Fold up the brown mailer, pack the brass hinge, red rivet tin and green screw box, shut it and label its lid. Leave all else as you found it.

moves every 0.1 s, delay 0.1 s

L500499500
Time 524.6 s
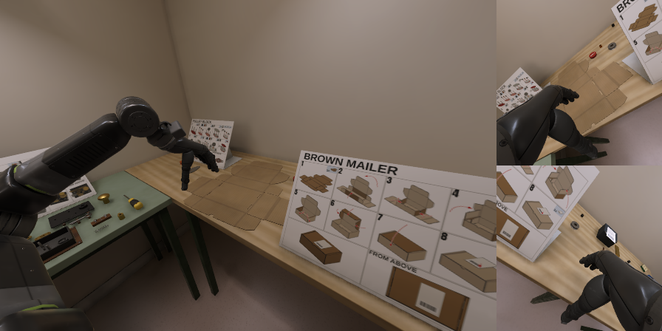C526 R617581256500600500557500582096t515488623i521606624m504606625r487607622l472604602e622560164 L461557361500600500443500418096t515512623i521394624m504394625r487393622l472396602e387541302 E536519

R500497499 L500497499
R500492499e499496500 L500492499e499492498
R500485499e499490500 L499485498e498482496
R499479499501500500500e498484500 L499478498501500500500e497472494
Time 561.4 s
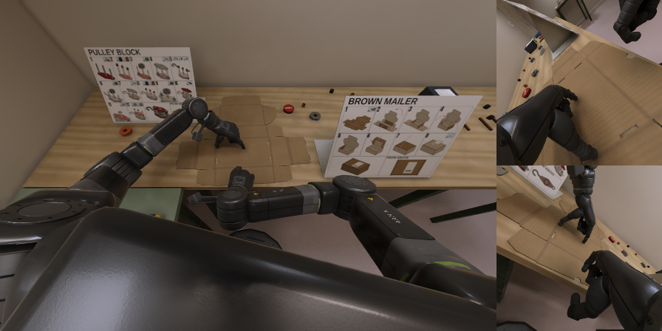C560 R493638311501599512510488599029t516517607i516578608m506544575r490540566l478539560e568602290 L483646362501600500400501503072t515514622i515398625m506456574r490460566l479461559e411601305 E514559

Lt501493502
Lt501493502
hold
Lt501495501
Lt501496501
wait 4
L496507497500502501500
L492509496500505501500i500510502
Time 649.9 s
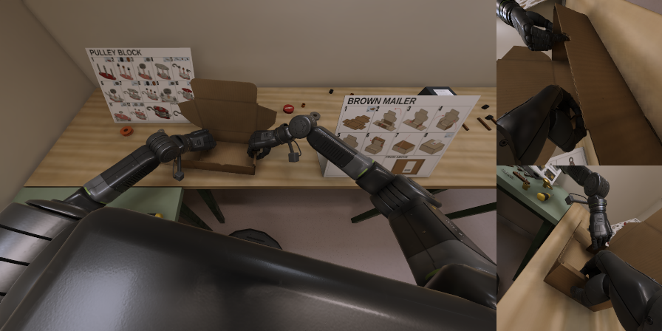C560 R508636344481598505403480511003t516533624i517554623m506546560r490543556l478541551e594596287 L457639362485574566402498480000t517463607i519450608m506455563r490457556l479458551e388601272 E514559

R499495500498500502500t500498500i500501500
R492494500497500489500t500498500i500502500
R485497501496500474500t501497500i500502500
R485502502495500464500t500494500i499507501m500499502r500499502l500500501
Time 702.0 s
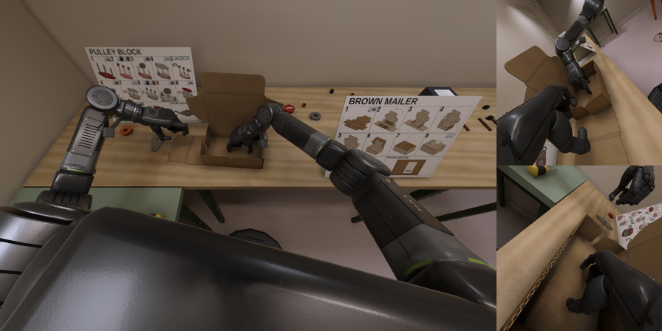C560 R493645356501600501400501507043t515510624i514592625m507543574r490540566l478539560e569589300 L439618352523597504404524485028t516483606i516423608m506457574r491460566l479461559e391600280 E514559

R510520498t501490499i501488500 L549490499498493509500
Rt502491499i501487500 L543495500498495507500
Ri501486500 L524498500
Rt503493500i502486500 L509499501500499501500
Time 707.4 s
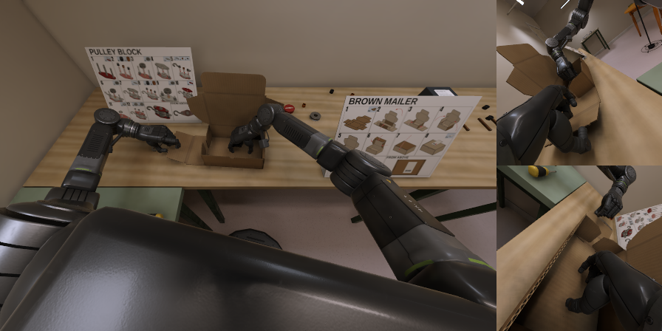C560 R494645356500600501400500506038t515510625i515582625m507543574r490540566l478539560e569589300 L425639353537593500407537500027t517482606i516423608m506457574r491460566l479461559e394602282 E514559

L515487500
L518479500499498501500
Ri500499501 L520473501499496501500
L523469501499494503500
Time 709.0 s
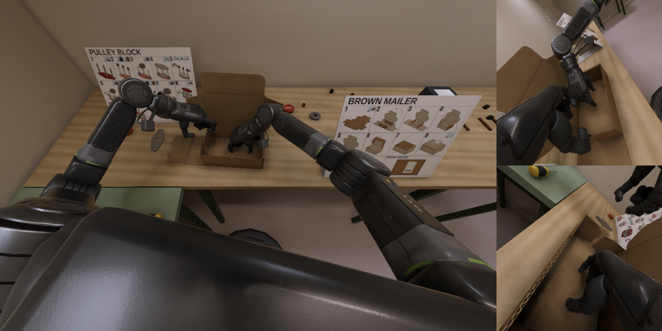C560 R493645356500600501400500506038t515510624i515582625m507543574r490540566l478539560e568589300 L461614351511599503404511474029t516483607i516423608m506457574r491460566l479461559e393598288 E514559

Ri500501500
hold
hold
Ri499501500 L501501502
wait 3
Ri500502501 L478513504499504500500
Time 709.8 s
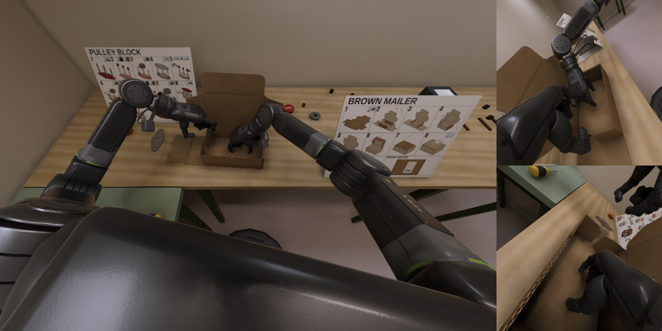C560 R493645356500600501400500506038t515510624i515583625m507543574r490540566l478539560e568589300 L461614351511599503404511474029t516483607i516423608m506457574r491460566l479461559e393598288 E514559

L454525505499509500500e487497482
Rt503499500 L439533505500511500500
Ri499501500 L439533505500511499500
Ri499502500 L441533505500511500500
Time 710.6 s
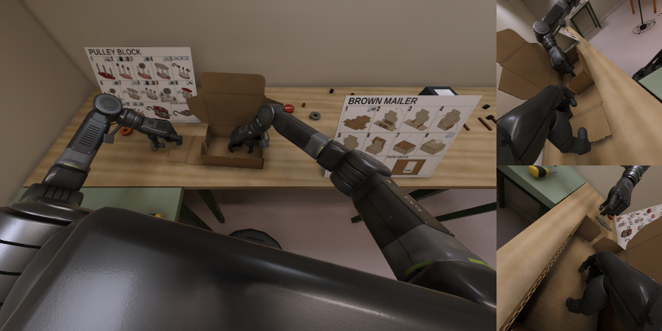C560 R494645356499600501400499506038t515510624i515583625m507543574r490540566l478539560e569589300 L424635353513599500401513496029t516483607i516423608m506457574r491460566l479461559e387595281 E514559

Ri499503500 L496534502
L503523502
L508511501
L509503501
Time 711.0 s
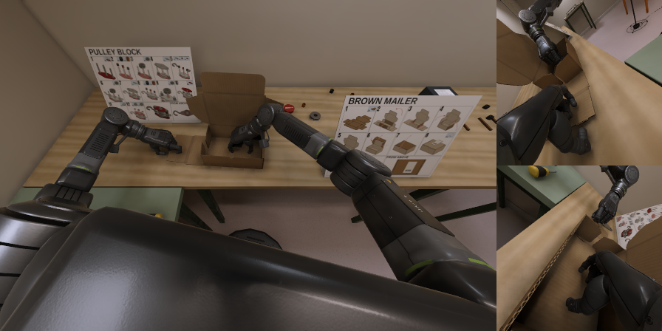C560 R494645356499600501400499506038t515511624i515583625m507543574r490540566l478539560e569589300 L420648353512599500401512499029t516483607i516423608m506457574r491460566l479461559e390599282 E514559

L509500501500500499500
L506495501500500489500
L503490501500500479500
L502488501499500474500
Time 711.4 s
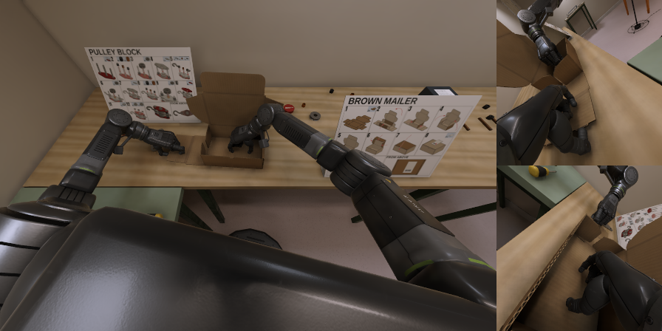C560 R494645356500600501400499506038t515511624i515583625m507543574r490540566l478539560e568589300 L423648353521598500402521499029t516484607i516423608m506457574r491460566l479461559e392601282 E514559

L502487502500500475500
Ri499504500 L503487502500500477500
Rt502498500 L504488501500500480500
L505490501499500487500
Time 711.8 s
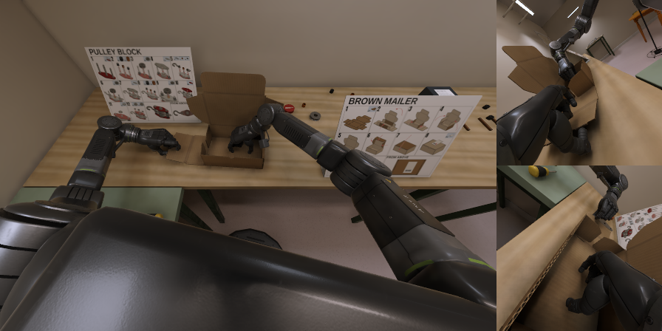C560 R494645356500600501400500506038t515510624i515583625m507543574r490540566l478539560e569589300 L425643353549587501413549499029t516484607i516423608m506457574r491460566l479461559e395603284 E514559

L507492501
L509494501500500503500t501500500
Ri499504501 L511496501500500508500
Rt502498501 L511496501500500512500
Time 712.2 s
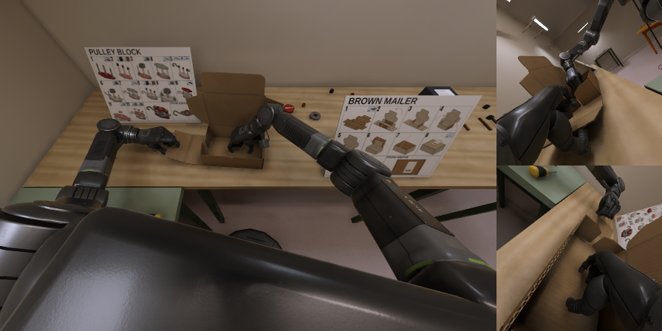C560 R494645356499600501400499506038t515510624i515584625m507543574r490540566l478539560e569589300 L427639353556583501417556499029t516484607i516423608m506457574r491460566l479461559e396604283 E514559

L512495501500500513500
L508497501500500509500
hold
Lt499500500
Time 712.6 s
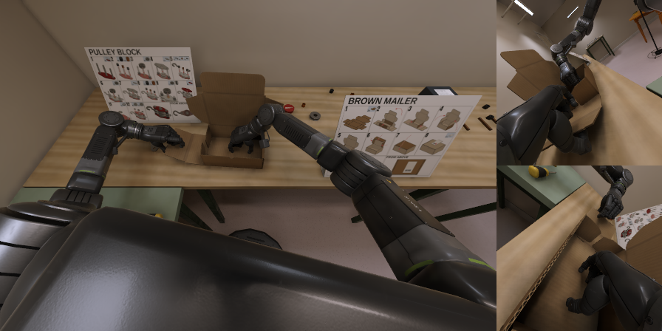C560 R494645356499600501400499506038t515511624i515584626m507543574r490540566l478539560e569589300 L430638353544590501410544500029t517484607i516423608m506457574r491460566l479461559e394603281 E514559

hold
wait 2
Ri499505499 Lt500499500
L500500502
hold
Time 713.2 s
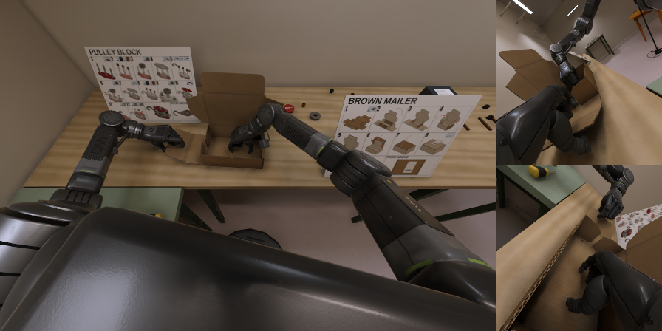C560 R494645356499600501400499506038t515511624i515584625m507543574r490540566l478539560e569589300 L430638353544590501410544499029t516484607i516423608m506457574r491460566l479461559e394603281 E514559

Rt502498501
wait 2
R506520498 L506491501499499503500
R506519498t502497501 L512483501499498507500t499500499
Ri499505501 L517476501499496509500
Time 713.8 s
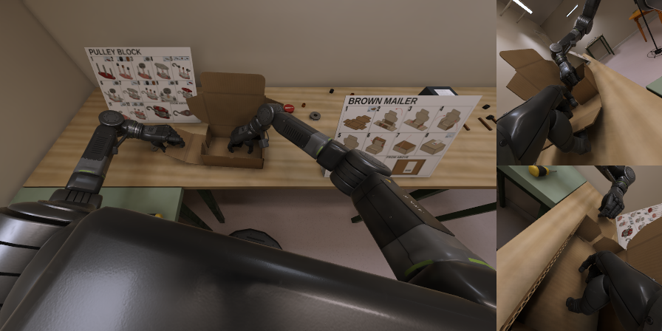C560 R494645356500600500400500506038t515511624i515584625m507543574r490540566l478539560e568589300 L431637353543590500410543499029t516483607i516423608m506457574r491460566l479461559e394603281 E514559

L521474501499493510500
R507519498 L526472502500492510500
Ri500505500 L530473501499492510500
L533476501499492509500
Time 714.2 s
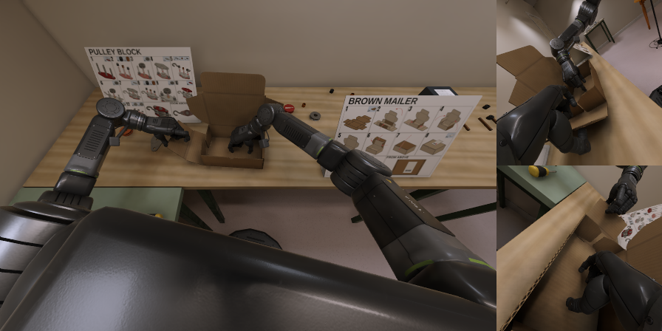C560 R494644356500600501400500506037t515511625i515584626m507543574r490540566l478539560e569589300 L438627352530595503405530491029t516483607i516423608m506457574r491460566l479461559e390600279 E514559

Rt503496500 L535479501498491509500
Rt502495500 L537482501498491508500
L539485501498491508500t500501500
L538490500499494506500
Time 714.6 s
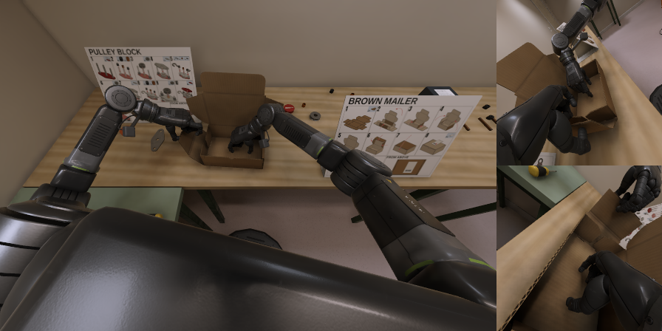C560 R494645356500600501400500506038t515511624i515584625m507543574r490540566l478539560e569589300 L451618352517598503404517479028t515483607i516423608m506457574r491460566l479461559e390598282 E514559

L534494500499497505500
Rt502494500 L522497500t501500500
L509499501499500501500
Rt502494501i499504500
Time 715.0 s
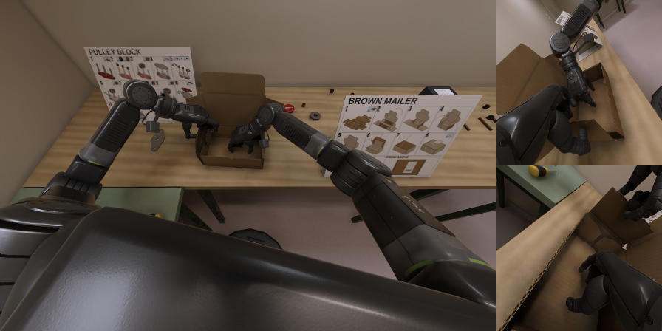C560 R494645356499600501400499506038t515511624i515584625m507543574r490540566l478539560e569589300 L463615352510599503404510474029t515484607i516423608m506457574r491460566l479461559e393598289 E514559

hold
Rt502494501
Lt500500501i500499502
Lt503504508i499493510
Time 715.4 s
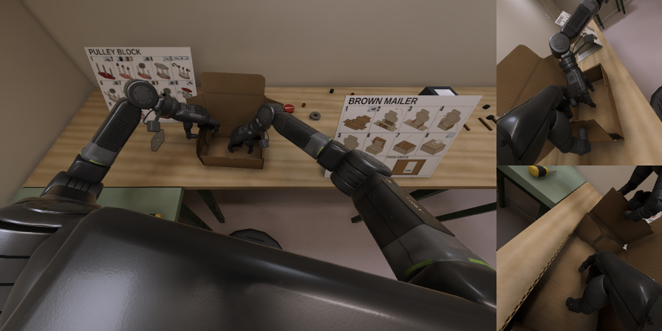C560 R494645356500600501400500506038t515511624i515584625m507543574r490540566l478539560e569589300 L463615352510599502404510474029t516484607i516423608m506457574r491460566l479461559e394598289 E514559

Lt500512515i498483516
Lt496521515i499478513
Rt502493500 Lt493522508i501484506
Lt497515502i501492501
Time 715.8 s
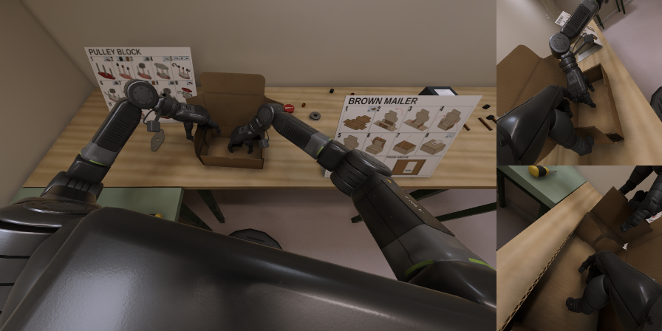C560 R494645356500600501400500506038t515511624i515584625m507543574r490540566l478539560e569589300 L463615352510599502404510474058t514501623i514401624m506457574r491460566l479461559e394598289 E514559

Lt504506499i501495499
Lt505504499
Lt504503499
hold
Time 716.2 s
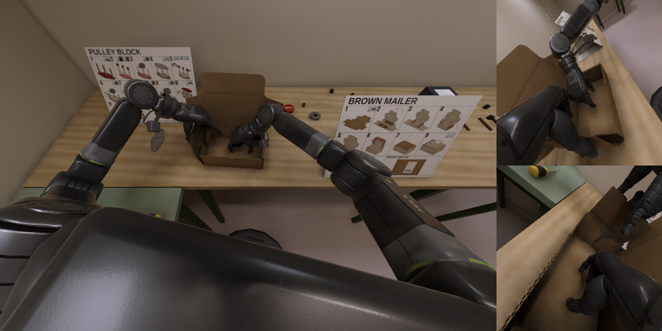C560 R494645356499600501400499506038t515511624i515584625m507543574r490540566l478539560e569589300 L463615352510599502404510474071t516513622i515398625m506457574r491460566l479461559e394598289 E514559

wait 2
Rt502493500 Lt502500500
Lt502498501
Lt501497501
hold
Lt500497501
Lt499498500
Rt502493501 Lt499497500
Lt498497500
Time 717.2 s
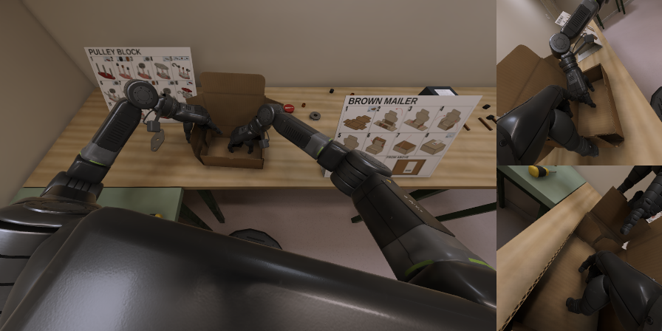C560 R494645356499600501400499506038t515510624i515584625m507543574r490540566l478539560e569589299 L463615351510599502404510474068t517510623i515398625m506457574r491460566l479461559e394598289 E514559

Lt500498500
Lt500499500
Lt499499500
hold
hold
Rt502492500i500506500
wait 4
Lt501500500
Ri499506500
hold
hold
Rt502491500 L501483502t499493503i499506501
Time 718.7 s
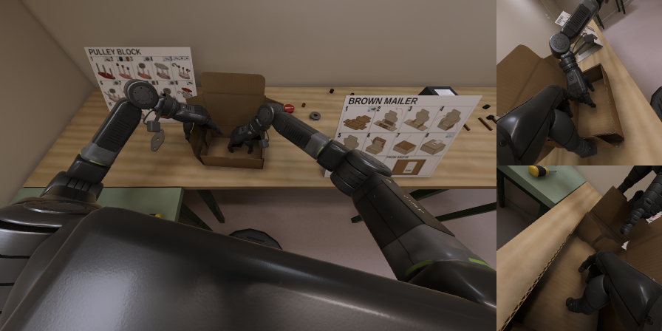C560 R494645356500600501400500506038t515511624i515584625m507543574r490540566l478539560e569589300 L463615352510599502404510474067t516509623i515397625m506457574r491460566l479461559e394598289 E514559

L498467502500499500500t499494502i499511501
L484466500500493500500t499495501i500510500
L468481498499486501500t500501500
L451496496499479501500t500502500i500507499
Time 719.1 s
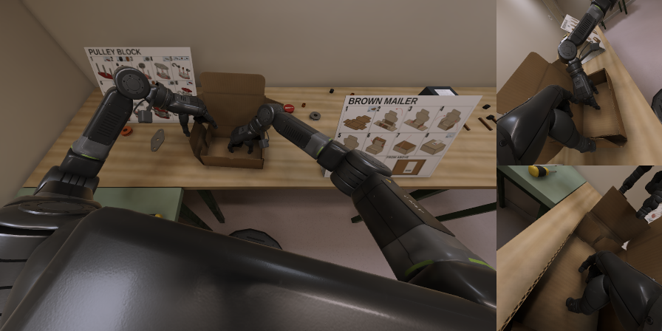C560 R493645355499600500400499506038t515511624i515584625m507543574r490540566l478539560e568589299 L461606351510599503405510471056t515504625i515409626m506457574r491460566l479461559e391594291 E514559

L441507496499475500500t501500500i500505500e474493448
L437513496500473501500t500487501i500509500m500500499r500500499l500500499e485505445
L436514496500473501500t500499500i500501500m500500501r499500500l500500501e495514448
L435515496499472502500t500497499i500504500l500500501e502517454
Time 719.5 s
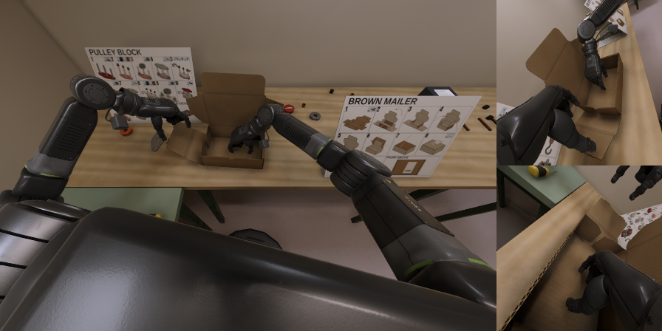C560 R494645356500600501400499506038t515510624i515583625m507543574r490540566l478539560e569589300 L439607350509599505419510442051t515502625i515415626m506457574r491460566l479461559e382592273 E514559

Ri499507501 L440514496499474501500t500495499m500500501
L461510498499483501500t500491500
Ri499507500 L484505500499493501500t500489500
Lt500488500i501514498m500500499r500500499l500500499
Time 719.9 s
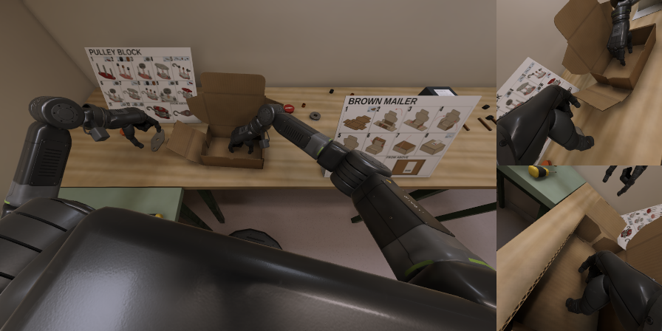C560 R494645356499600501400499506040t516509624i515584626m507543574r490540566l478539560e569589300 L416612347506600507443510419042t515495625i515419626m506457575r490460566l479461560e384597258 E514559

Lt501472496i503530493m500500497r500500497l500500497
Rt501496500i500506499 Lt500501500i500497500m499500500r501500500l500500499
Rt501499500 L499509502t500505500i499487502m500500501r500500501l500500501
L496523504t499512501i498481503
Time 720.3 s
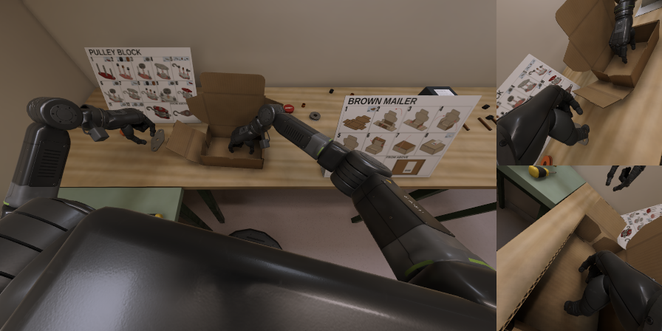C560 R494645356499600500400499506045t516504624i515585626m507543574r490540566l478539560e569589300 L415612347505600507443509418012t516475623i517438622m506457573r490460564l478461558e383597258 E514559

Rt501502500i500505500 L495534504
Rt501503500 L497537504
R505518498t501504501 L503532503
Rt502505501i500504501 L513523501
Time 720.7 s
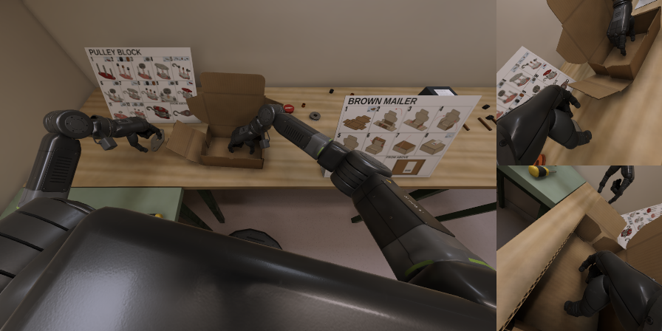C560 R494645356499600501400499506045t516504624i515586625m507543574r490540566l478539560e569589300 L413623348505600507443508418033t515486624i515420625m506457574r490460566l478461560e386601255 E514559

Rt502506501i500503501 L524503502501507500500
Rt502507501 L534479505502520498500
Ri500502500 L539466509504531496500
Rt502508500 L541470510505537494500
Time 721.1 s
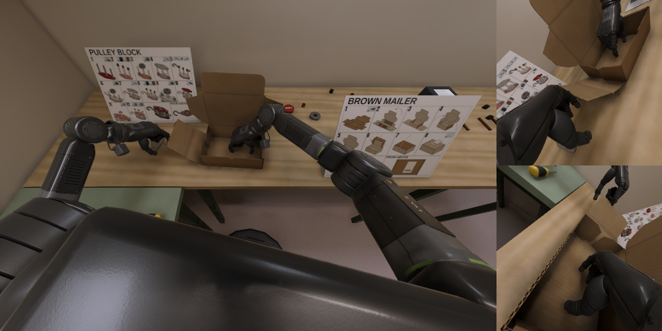C560 R494645356499600501400499506044t516506624i515586626m507543574r490540566l478539560e569589300 L421625349507599508434510425034t515487624i515420625m506457574r490460566l478461560e386602258 E514559

Rt502509500i500501500 L541480512505539490500
L540490514506539485500e516505545
Rt502510500i499500500 L538499514505535480500
Rt502511500i499499500 L537506513504530478500i501500500
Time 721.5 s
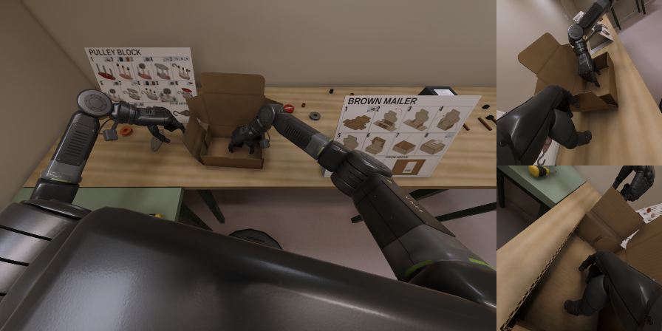C560 R494645356499600501400499506044t517506624i515587625m507543574r490540566l478539560e569589300 L438616353523597507408524469033t515487624i515420625m506457574r490460566l478461560e387598275 E514559

Rt502512500i499498500 L532511511502524479500
L528515509501518482500
Rt503513500i500497501 L524518506500511487500i500499500
Rt503514500 L521519503500505492500
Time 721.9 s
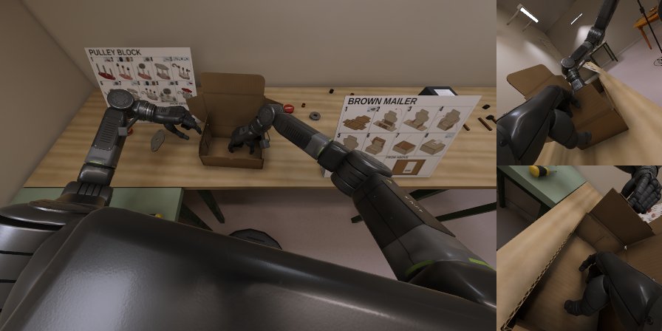C560 R494645356500600501400500506044t516506624i515587625m507543574r490540566l478539560e569589299 L451619356551586498414551503033t515487624i516421625m506457574r490460566l478461560e399605288 E514559

Rt503515500i500496501 L517519501i499498500
Rt503516500 L514519500
Ri500495501 L511520501
Rt503517500 L509521501
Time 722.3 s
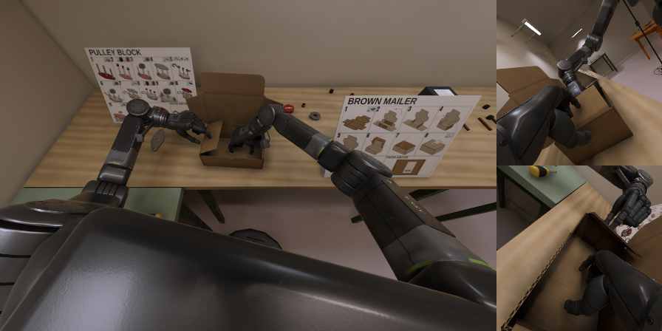C560 R494645356499600501400499506044t517506624i515587625m507543574r490540566l478539560e569589300 L458626356557582495418557507033t515487624i515420625m506457574r490460566l478461560e405609289 E514559

Rt503517499i500494500 L506518501
Rt503516499i500494500
Rt503515499i500493500 L501504502
hold
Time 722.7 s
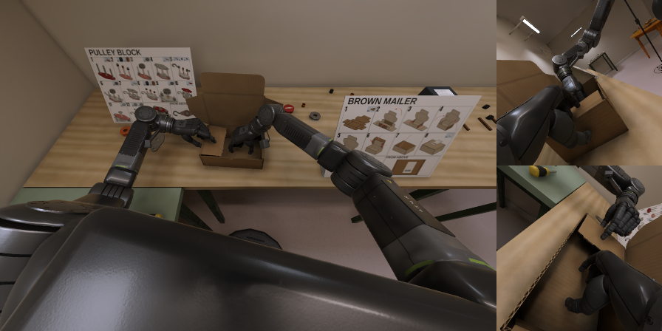C560 R494645356499600501400499506039t517511624i515586626m507543574r490540566l478539560e569589300 L461633356557582496418557507034t515487624i515419625m506457574r490460566l478461560e407611289 E514559

Ri500493500
Ri500493500 L502501501500500503500t500497500
Rt502508500i500493500 L505503502501500515500t500491500
Rt502507500i500493500 L508506502502500529500t501495500i501505500
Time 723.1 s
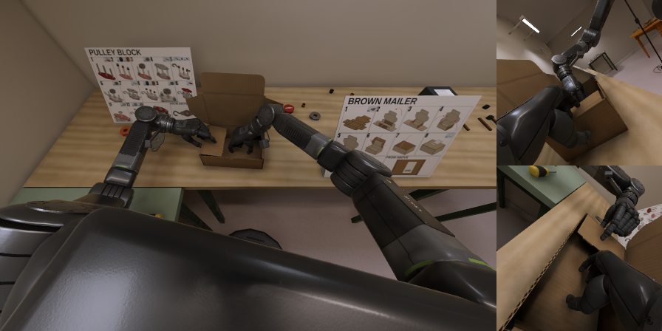C560 R494645356499600501400499506034t518515624i515585625m507543574r490540566l478539560e569589300 L461633356556583496418556507034t515486624i515418625m506457574r490460566l478461560e407611289 E514559

Rt501505500 L509504502503499538500t501495500i501508500m500500498r500500499l501500499
Rt501504500 L508502501503499541500t500495499i501510499r500500498l501500498
L506502501503500541500t500493499m500500498
Rt501502501i501493500 L504505501503500541500t500492499i500505500r500500498l500500498
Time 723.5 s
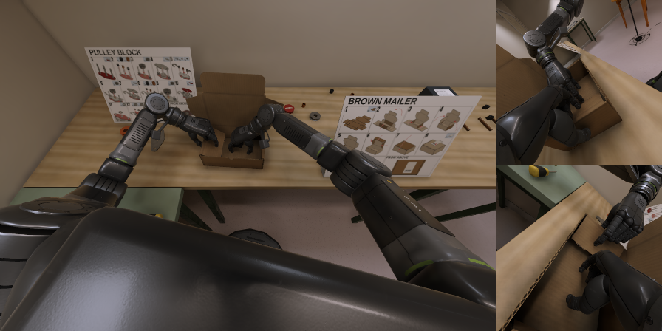C560 R494645356499600500400499506034t518515624i515584625m507543574r490540566l478539560e569589300 L462635356513599499401513507026t515481624i515424625m506457573r490460565l479461559e404605294 E514559

Rt501501501 L503507502503500541500i500504500m500500499
L502507502503500539500t500494499i500504500
Rt500500501 L502504502503500526500t500494499i500504500
Rt500499501 L501502501501500511500t500494499i500504500m500500499
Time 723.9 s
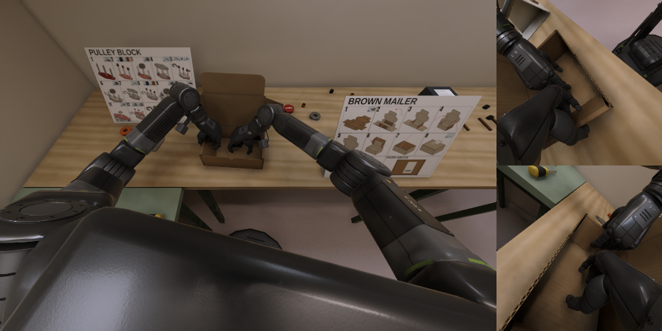C560 R493645356500600500400500506034t518515624i515584625m507543574r490540566l478539560e568589300 L461637356458591503409458507017t515476624i516430624m507457572r490460563l478461557e409599306 E514559

Rt499498501 Lt500492499i500504500r500499499
L501501501t500491498i500506499m500500499l501499499
Rt499497501 Lt500490498i501507499m500500498r500499498
Rt499497501 Lt500489498i501509498
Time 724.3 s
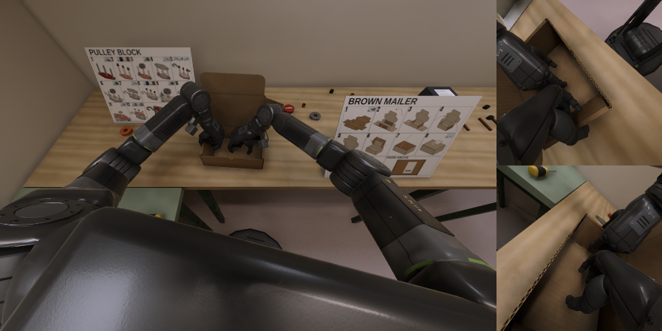C560 R493645356500600500400500507034t518514624i515583625m507543574r490540566l478539560e568589300 L460637356450587503414450507017t515475624i515430625m507457571r490459563l479461557e411599308 E514559

Rt499496500 L501501501t501489498i502510498l500500499
Rt498495500 L500500501t501488498i502511498
Rt498494500i501496501 L499500502t501487497i502512497
L498500501t501487497i502514497
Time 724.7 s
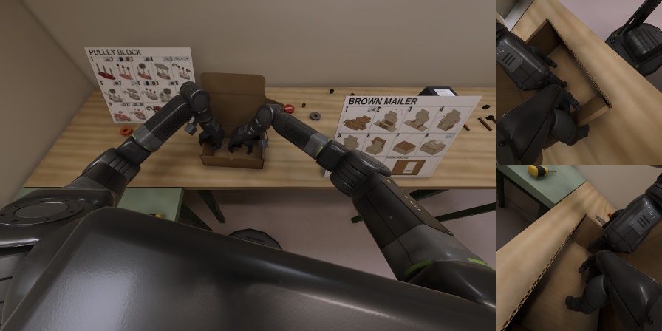C560 R493645355500600500400500507035t517513624i515582625m507543574r490540566l478539560e568589299 L460637356451587503413451507015t515473624i516430625m507457569r490459561l479460556e411599307 E514559

Rt497494501 L498499501t501487497i502516496r500500499
Rt497493500i501497500 L498499501t500487496i502518495m500500499
Rt497492500 L497499502
Ri501498500 L497498502t501486496i503520494l500500499
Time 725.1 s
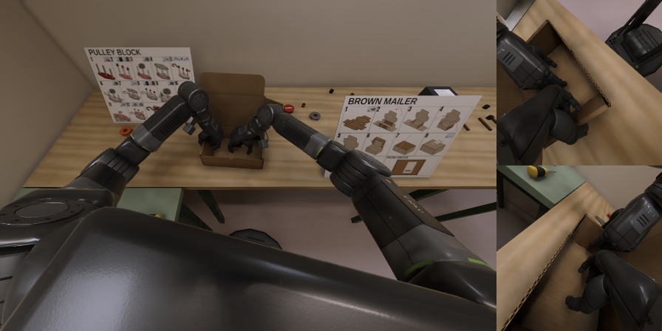C560 R493645355499600500400499507035t517513624i515582626m507543574r490540566l478539560e568589299 L459636356451587503413451507013t515471623i515429625m507457568r490459561l479460555e410599307 E514559

Rt496491500 L496498502i503522493
Rt496491500 Lt501486496i503522493m500499499r500499499
Rt496490500i501499500 Lt501485496i503525493
Lt501485495i503524492
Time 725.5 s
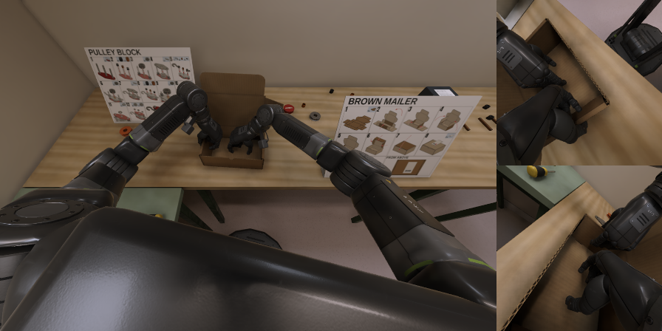C560 R493645355499600500400499507035t517513624i515582625m507543574r490540566l478539560e568589299 L458636356451587503413451507007t516466622i516433624m507456567r490459560l478460554e410598307 E514559

Rt495490500i500500501 L500498501t501484495i503523492m500500499r500500499l501499499
Rt495489500 Lt501482494i503522492
Ri501501501 Lt502482493
Rt495489500 Lt502480492i504522491
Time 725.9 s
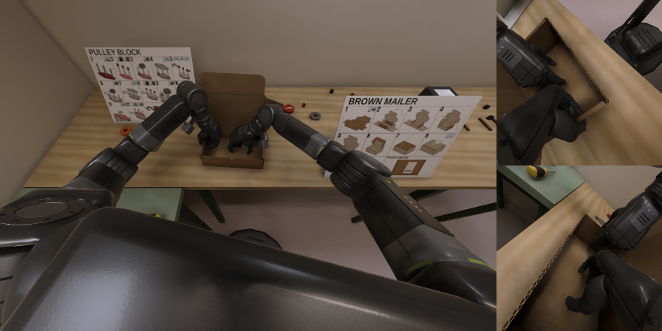C560 R493645355499600500400499507035t517512624i515581626m507543574r490540566l478539560e569589299 L458636356450587503413450507000t515463622i516440623m507456566r490458559l479459554e410598307 E514559

Ri501502500 Lt502478491i504524490m500500499r500500499
Rt494488500i501503500 Li505525489l500500499
Lt502477490i503526488
Rt494487500i501504500 Lt502476489i503527487
L502499500t503475489i505528487r500499499
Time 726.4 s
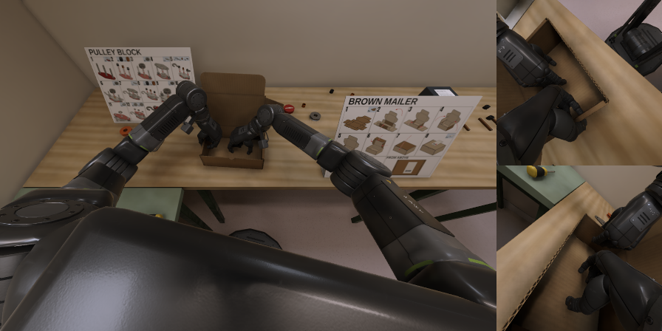C560 R493645355499600500400499507035t517512624i515582625m507543574r490540566l478539560e569589299 L458636356451587503413451507000t516462622i517440624m507456565r490458558l479459553e410598307 E514559

Ri501505500 L502498499t503474488i505529486m500500499
Rt494486499
Lt504472486i506530484m500499499l500500499
Rt493485499i501506501 Lt504471486i506531483
hold
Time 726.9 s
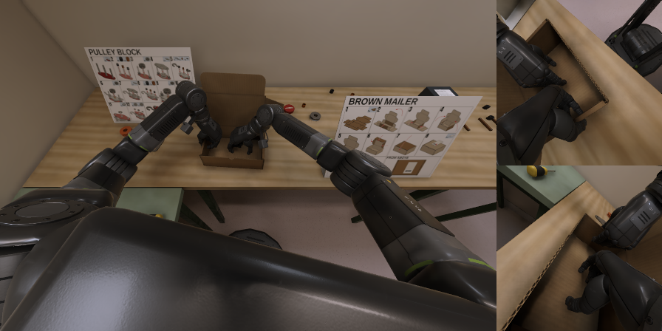C560 R493645355500600500400500507036t517512624i515582625m507543574r490540566l478539560e569589299 L458636356452587503413452507000t515462622i516440624m507455564r490457558l478459552e410598306 E514559

L501498500500500499500m500500499r499500499l500499499
Ri500506500 L499497500498500482500t503477490i504525488
Rt496491499i500506500 L495495500497500463500t502482493i503521491r500499498e475508470
Rt497494499 L492494500496500452500t502486495i502516493e476513462
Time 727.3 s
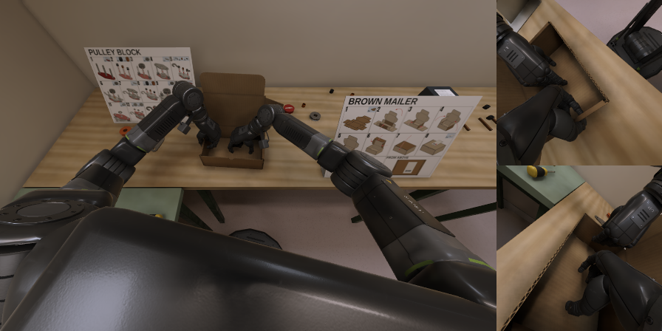C560 R493645355499600500400499507044t514505624i516583626m507543574r490540566l478539560e569589299 L458636356460592502409460507000t516462622i517441623m507455563r490458557l478458551e407598304 E514559

Rt499498500 L491496501497500451500t502489496i502512495
Rt500501500 L494501502498500468500t503491497i502510496
Rt502503501 L498506502t503492498i502510497
Rt503505501 L501510501t502494498i501510496
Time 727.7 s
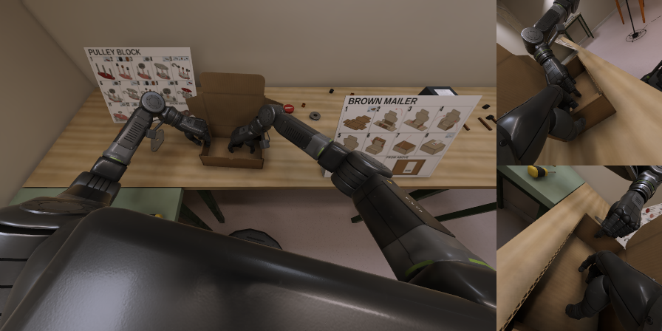C560 R494645355498600501400498507048t512501624i516585625m507543574r490540566l478539560e569590299 L457635356519598499402519508000t515461622i516442624m507455563r490457556l478458551e401604291 E514559

Rt504506501i499503500 L501514501t502495499i501509497
Rt505507501 L500518501
Rt506508501 L500521501t501494498i501507498
Rt507509501i500501501 L499521500m500501501
